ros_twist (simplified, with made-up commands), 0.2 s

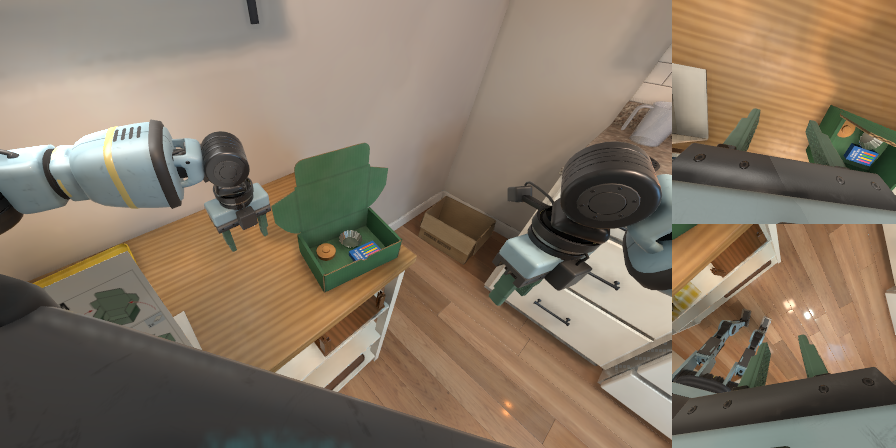R 386 -190 225, 1 1 -100, 57 -82 0, 40. L 434 318 160, 6 8 -99, 80 -60 0, 65. Base. Head 15 44. Camera 96 21 592, 69 19 -70, 26 -97 0

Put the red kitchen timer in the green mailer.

right_twist: {linear: {x: 0.000, y: 0.000, z: 0.000}, angular: {x: 0.00, y: 0.00, z: 0.00}}
right_gripper: {position: 0.040}
left_twist: {linear: {x: -0.071, y: 0.221, z: 0.009}, angular: {x: -0.06, y: 0.05, z: 0.11}}
left_gripper: {position: 0.065}
cmd_vel: {linear: {x: 0.000, y: 0.000}, angular: {z: 0.00}}
head: {pan: 0.00, tilt: 0.00}
